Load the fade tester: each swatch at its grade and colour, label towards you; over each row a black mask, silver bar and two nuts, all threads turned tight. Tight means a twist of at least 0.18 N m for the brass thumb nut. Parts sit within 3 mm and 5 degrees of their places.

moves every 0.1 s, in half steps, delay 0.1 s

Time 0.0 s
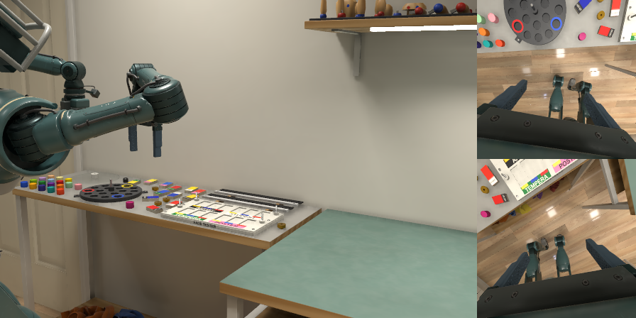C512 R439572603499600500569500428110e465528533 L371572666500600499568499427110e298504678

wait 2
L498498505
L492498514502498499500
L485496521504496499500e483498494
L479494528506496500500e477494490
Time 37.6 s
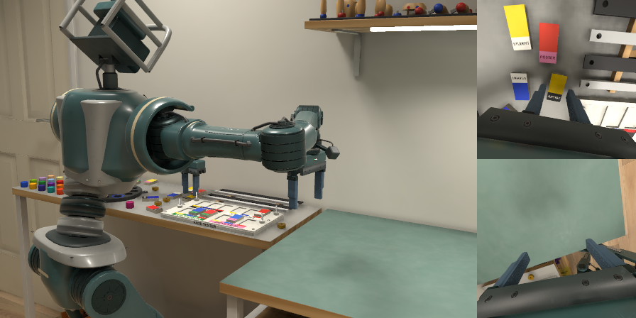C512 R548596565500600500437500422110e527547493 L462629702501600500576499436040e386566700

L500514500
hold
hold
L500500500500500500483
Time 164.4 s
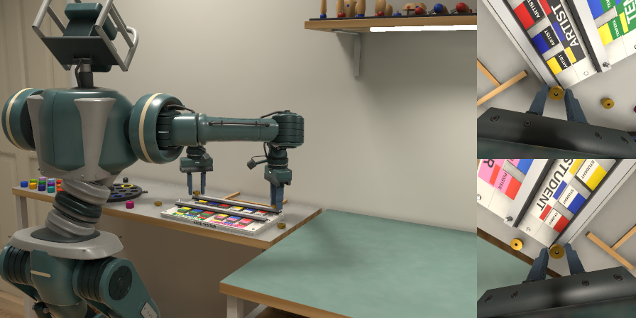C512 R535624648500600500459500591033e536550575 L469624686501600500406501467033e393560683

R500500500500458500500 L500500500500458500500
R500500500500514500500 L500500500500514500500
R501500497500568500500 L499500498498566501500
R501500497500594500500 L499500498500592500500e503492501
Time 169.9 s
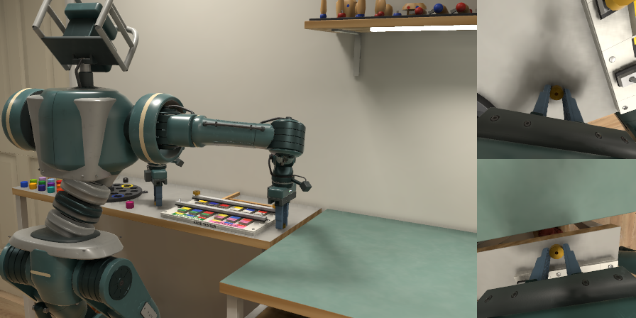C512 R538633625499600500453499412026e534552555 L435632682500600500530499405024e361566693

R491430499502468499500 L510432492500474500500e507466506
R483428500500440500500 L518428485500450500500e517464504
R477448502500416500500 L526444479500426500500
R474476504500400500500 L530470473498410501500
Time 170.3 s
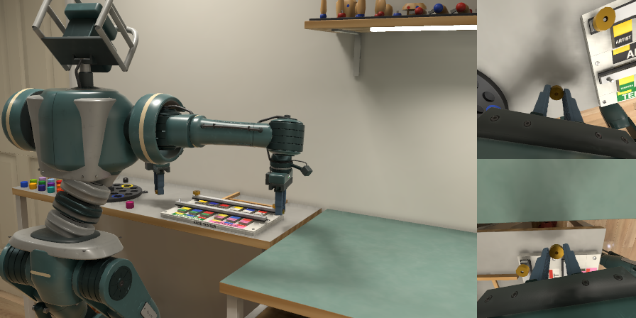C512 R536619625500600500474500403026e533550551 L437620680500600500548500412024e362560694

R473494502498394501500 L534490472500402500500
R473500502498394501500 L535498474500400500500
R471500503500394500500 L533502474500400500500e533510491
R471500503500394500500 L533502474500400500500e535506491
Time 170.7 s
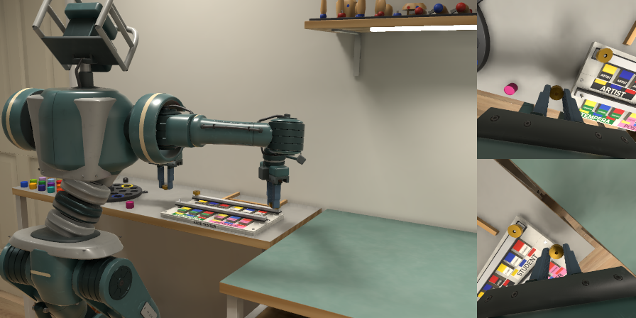C512 R530616626499600500548500412026e533550552 L444616675500600500593500464024e370561692

R473500502500394500500e502494506 L534500472500400500500e537508490
R475502501500400500500 L534500472500400500500e534512487
R481508501500426500500 L535500474502400499500e535508486
R487518501498454501500 L531502475502406499500
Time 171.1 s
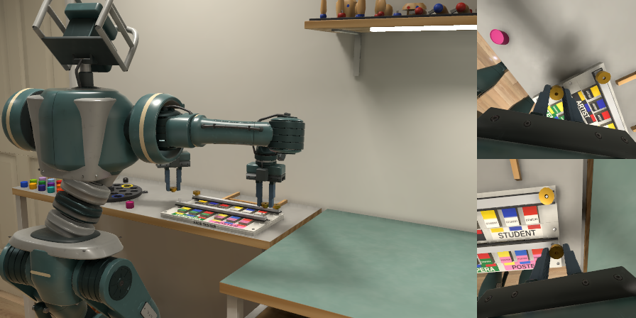C512 R524616626500600500596500471026e534550553 L451616669500600499593500536024e378563690

R496514501500478500500 L522510480500432500500
L513518489500460500500
L505514496500482500500
hold
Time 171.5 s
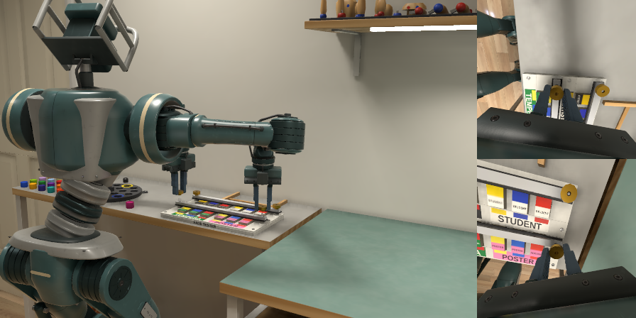C512 R523619626500600500600500492026e534550553 L456618665500600499564500577024e383566687

hold
L500498500500500500500
L501500502
R498506501 L501504502
R498512501 L499510503
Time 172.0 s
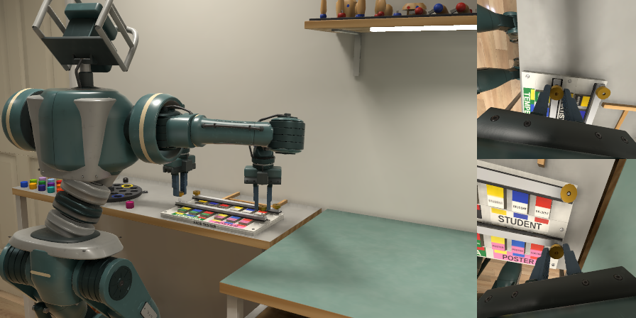C512 R523619626500600500600500491026e534550553 L456619665500600499562500579024e383566687

R498514501 L498514501
R498510501 L500512500
R500506500 L500506500
hold
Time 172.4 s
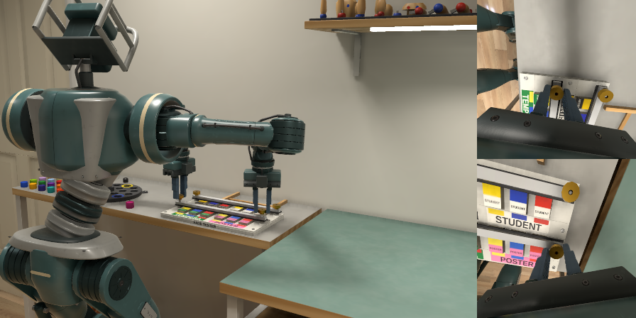C512 R523621627500600500600500491026e534550554 L456621665500600499562501579024e383567687

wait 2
R500502500 L500502500
R500506500 L500506500
R500506500 L500506500
R498504501501506502500 L500504500500506500500
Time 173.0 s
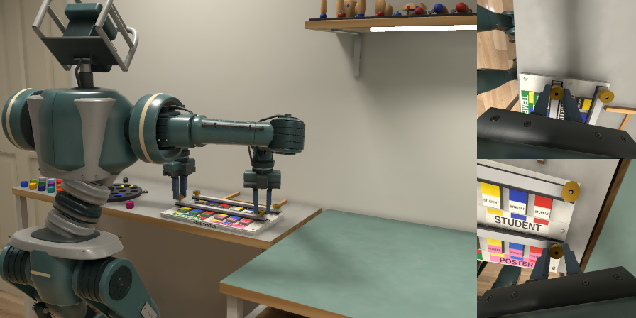C512 R523622627500600500600500491026e534550554 L456622665500600499562500579024e383568686

R498502501500538500500 L500502500500538500500
R498502501500574500500 L501502502499576498500
R498502501501602502500 L501502502499602498500e500484504
R498502501501616502500 L500502500500614500500
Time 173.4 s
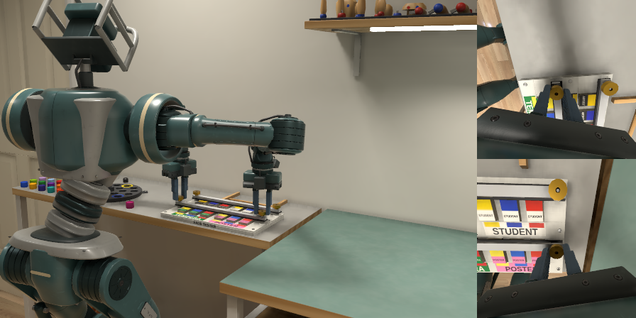C512 R523623627500600500594500465026e534551554 L456622665500600499581500558024e383567687

R498502501500620500500 L500500500500620500500
R498502501500622500500 L500500500500622500500
R498502501500622500500 L500500500500622500500e501486502
R500502500500622500500 L500500500499622498500
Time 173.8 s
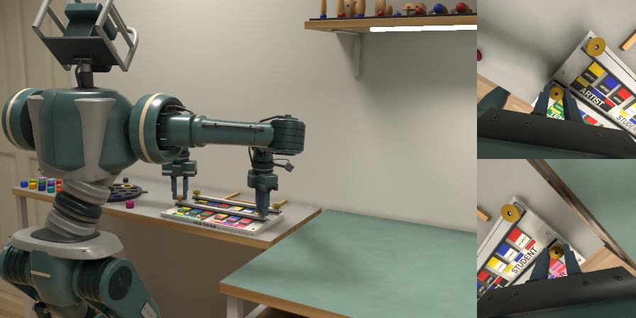C512 R523623627500600499533500406026e534551554 L456623665500600499597500476024e384565687

R500502500502622499500 L500500500499622498500e503482503
R500502500502622499500 L500500500500620500500
R500502500500622500500e502498499 L500500500500622500500
R498502501500622500500 L501500502500622500500
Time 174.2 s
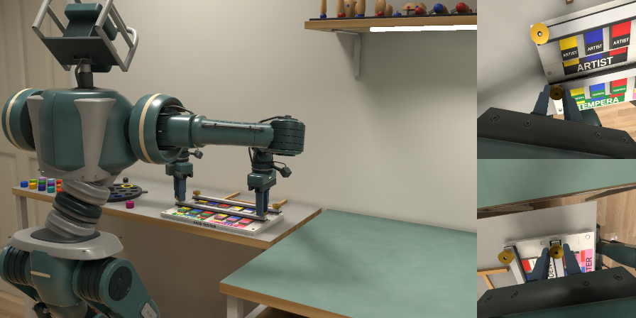C512 R523623627500600500447500415026e534551554 L456623665501600499543499410024e384561688

R498502501500622500500 L501500502500622500500
R498502501500622500500 L501500502500622500500
R498502501500622500500 L501500502500622500500e501486502
R498502501500622500500 L501500502500622500500
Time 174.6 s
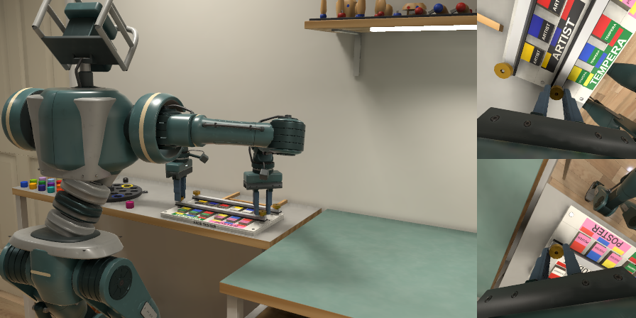C512 R523623627499600500401499488026e534551554 L456623665501600499456500410024e384560688

R498502501500622500500e502496499 L501500502500620500500
R498502501500622500500 L501500502500622500500
R498502501500622500500 L501500502500622500500
R498502501500622500500 L501500502500622500500
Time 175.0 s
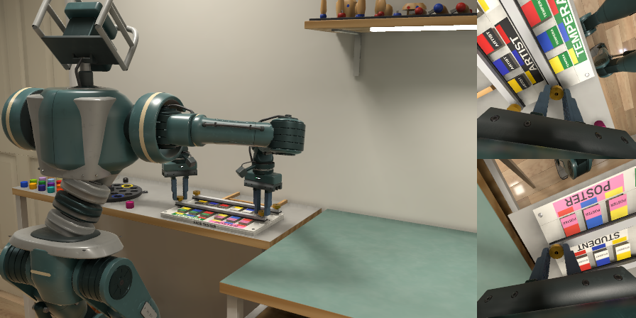C512 R523623627499600500429500570026e534551554 L456623664500600499402500478024e384557688

R498502501500622500500 L501500504500622500500
R498502501500622500500 L501500504500622500500e503488501
R498502501500622500500e501496502 L503500503500622500500e503488503
R498502501500622500500 L503500503499622498500
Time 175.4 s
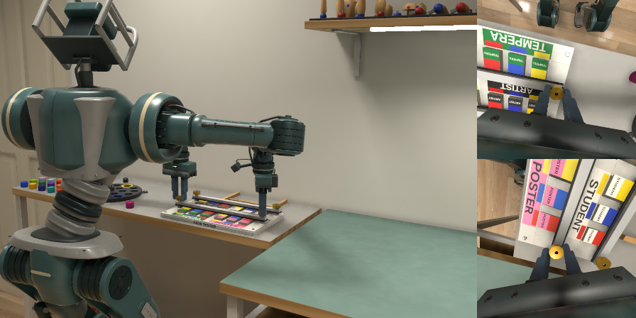C512 R523623627500600500510500599026e534552554 L456623664500600499422501563024e384556688

R498502501500622500500 L503500503499620498500
R498502501500614500500 L503500501499612498500
R498502501500572500500 L503500501499572498500e498494501
L503500501499528498500
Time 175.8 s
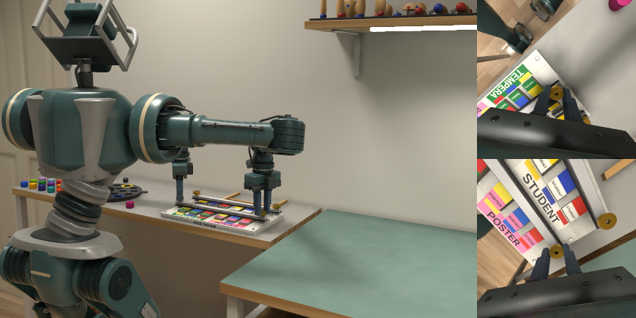C512 R523623627500600500583500556026e534551554 L456623665500600499498501600024e385556688

R498502501500504500500
hold
hold
R498502501500484500510 L503500501500484500510
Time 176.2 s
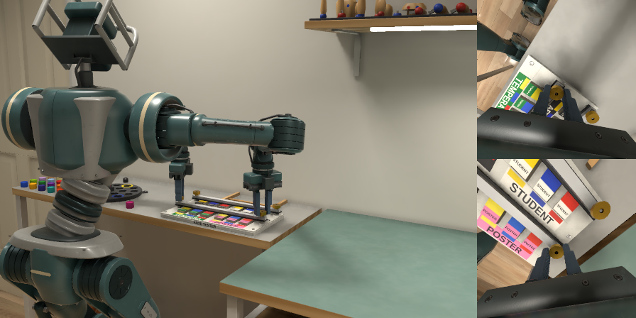C512 R523623627500600500589500545026e534550555 L456623665500600499511501599024e385555688

R498502501501462502507 L503500501500462500509
R498502501501426502500 L502500499500428500500
R502500499500396500500 L500500500500398500500e496502501
R502500499500382500500 L500500500500382500500
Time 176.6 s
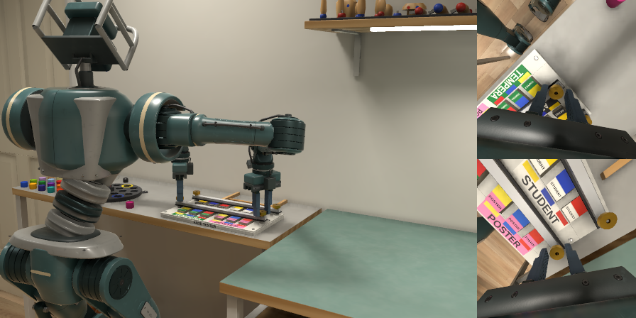C512 R522623627499600500573501568033e534550554 L456623665500600499483501598033e385556688

R500500500500380500500 L500500500500378500500
R500500500500380500500 L500500500500378500500
R500500500500380500500 L498500501500380500500e498502501
R500500500500380500500 L499500498500380500500
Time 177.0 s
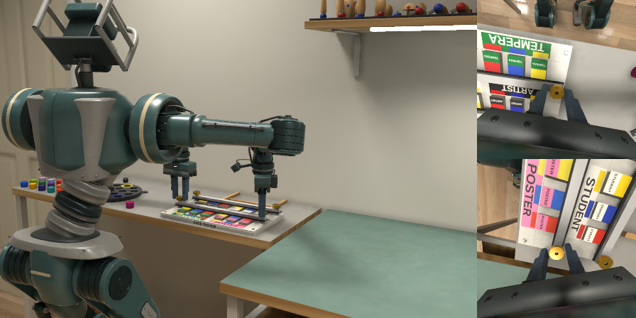C512 R523623627499600500494500600033e534551554 L456623665500600499413501549033e384557688

R500500500500378500500 L500500500500378500500
R500500500500378500500 L500500500501380502500
R500500500500378500500 L500500500501378502500e504500499
R500500500500378500500e503494501 L499500498500378500500
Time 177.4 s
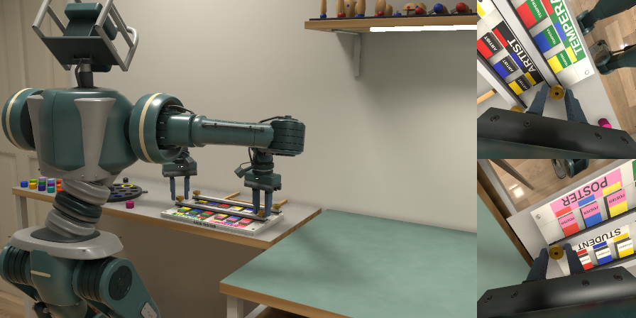C512 R523623627500600500419500558033e534551554 L456623665500600499407500463033e384558688

R500498500500378500500 L500500500500378500500
R500498500500380500500 L500500500500380500500
R502502499498380501500 L500502500500380500500
R502500499498380501500 L500500500500378500500
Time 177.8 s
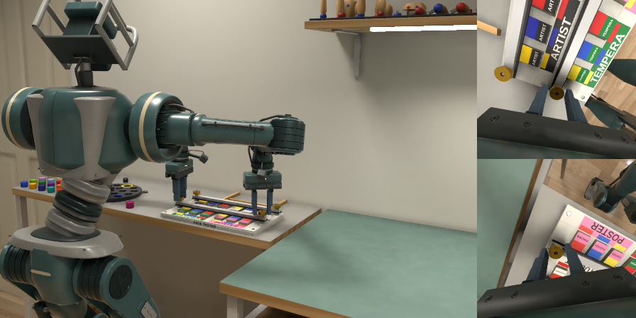C512 R522623627500600500404500473033e534551554 L456623665500600499470499404033e384559688

R500500500500378500500 L500500500500378500500e500506500
R500500500501378502500e502498499 L497500499500378500500
R500500500501380502500 L499500498500380500500
R500500500500378500500 L500500500500380500500
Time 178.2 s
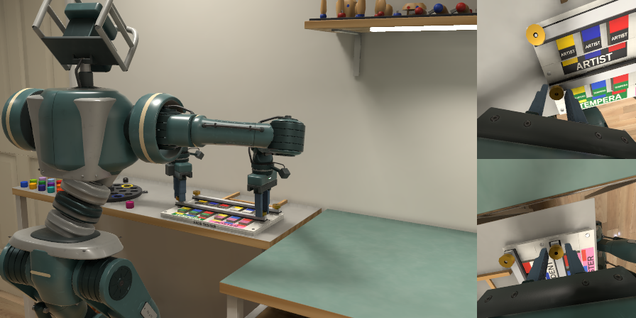C512 R523623626500600500461500408033e534551554 L456623665501600500556499417033e384561688

R500500500500378500500 L500502500500378500500
R500500500498380501500 L500500500500380500500
R500500500498380501500 L498500501500380500500e499516498
R500498500500378500500e503498501 L500500500500378500500
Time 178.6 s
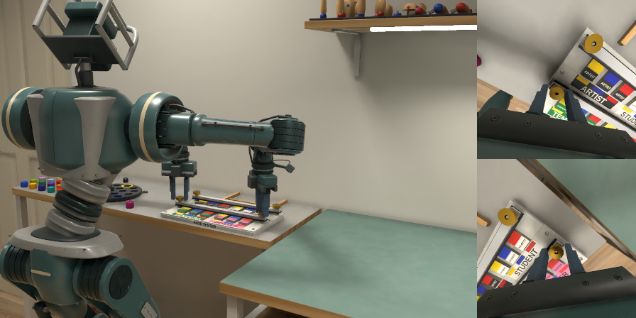C512 R523623626499600500547500412033e534551554 L456623664501600499600499492033e383565687

R500498500500390500467 L499500498500390500467
R500500500500444500500 L499500498500444500500
R500502500500508500500 L500500500500508500500
R500502500500566500500 L498500501500566500500
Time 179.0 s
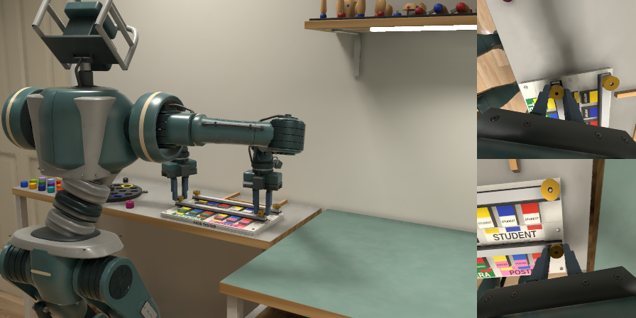C512 R523623626500600500593500463026e534550554 L456623665501600500582500558025e383567687

R500502500500604500500 L498500501500604500500e502480506
R500502500500620500500e503500501 L498500501500620500500
R500502500500620500500 L498500501500624500500
R500502500500620500500 L500500500500624500500
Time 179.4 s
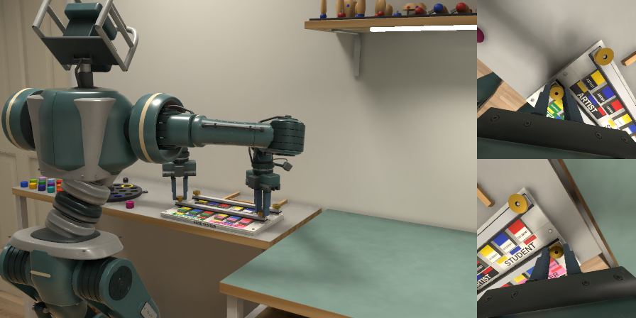C512 R523623626499600500552500414026e534551554 L456623665501600499600499498024e383564687

R500502500499622498500 L500500500500624500500
R502502499499622498500 L500500500500622500500
R500502500502622499500 L500500500500622500500
R500502500502622499500 L500500500500622500500e505482502
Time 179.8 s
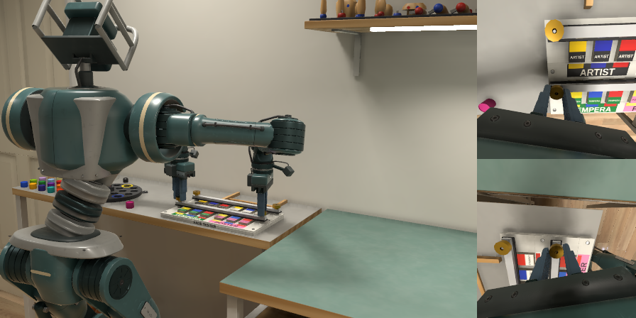C512 R523623627500600499466499406026e534551554 L456623665501600499561499420024e383562688

R500502500500620500500e500496500 L500500500500620500500e503486503
R499502498500620500500 L500500500500620500500
R499502498500620500500 L500500500500620500500
R499502498500622500500 L500500500500622500500e503486501
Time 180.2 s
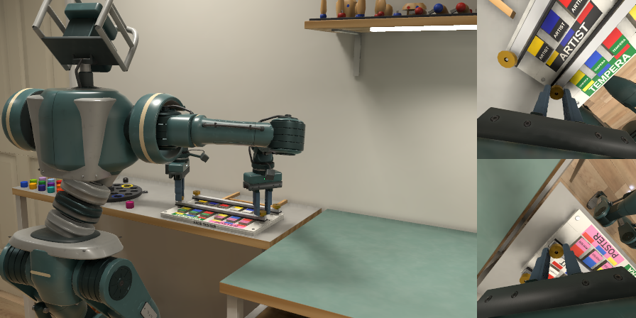C512 R523623627500600500405500467026e534551554 L456623665500600499476499403024e384560688

R499502498500622500500 L500500500500622500500
R499502498500622500500 L500500500500622500500
R499502498498622501500 L500500500500622500500
R499502498498622501500 L500500500500622500500e498492501
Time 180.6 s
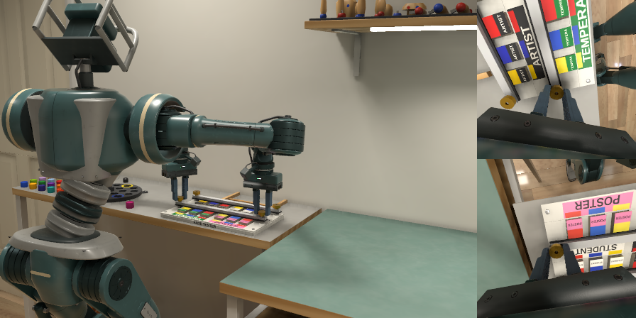C512 R523623627500600500415500553026e534551554 L456623665500600499409500458024e384558688

R499502498500622500500 L500500500500622500500
R499502498500620500500 L500500500500620500500
R499502498500620500500 L500500500500620500500e503490501
R497502499500622500500e503500501 L500500500500622500500
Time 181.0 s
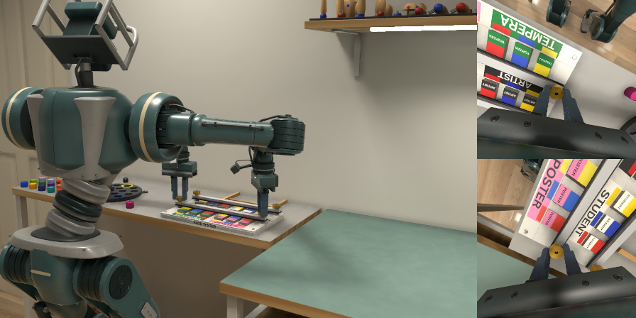C512 R523623627500600500488500599026e534551554 L456623665500600500410500544024e384557688

R497502499500622500500 L500500500500622500500
R498502501500620500500 L500500500500620500500
R498502501500612500500 L500500500500614500500
R500502500500572500500 L500500500500572500500
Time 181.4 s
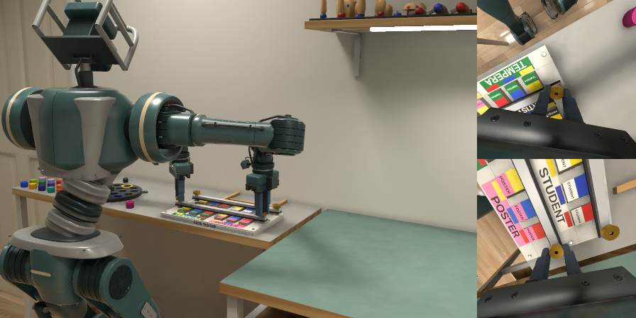C512 R523623626500600500570500571026e534551554 L456623665500600500478500598024e385555688

R500502500501528502500 L500500500500528500500
hold
hold
R500502500500484500510 L500500500500484500510
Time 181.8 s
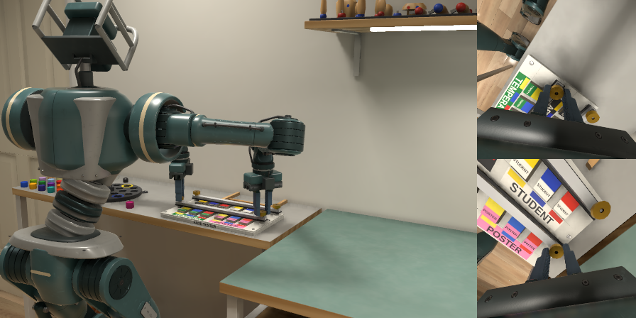C512 R523623626499600500589500545026e534551554 L456623665501600500511500599024e385555688

R500502500500462500507 L500500500500462500509
R500500500500426500500 L500500500500428500500
R501498502500396500500 L500498500500398500500e498502501
R500500500500382500500e501496504 L500500500500382500500
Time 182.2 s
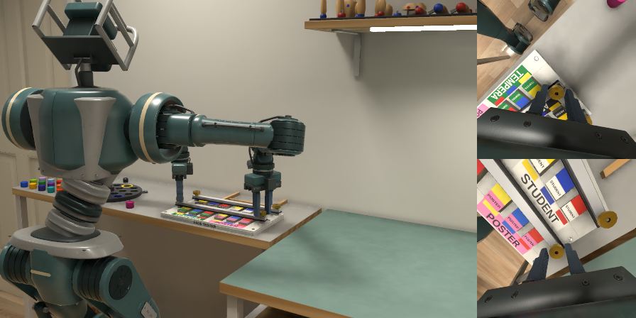C512 R523623626499600500573500568033e534551554 L456623665500600500483500598033e385556688

R500500500500380500500 L500500500500378500500
R500500500500378500500 L500500500500378500500
R500500500500378500500 L500502500500378500500e498506501
R500500500500380500500 L500500500500378500500
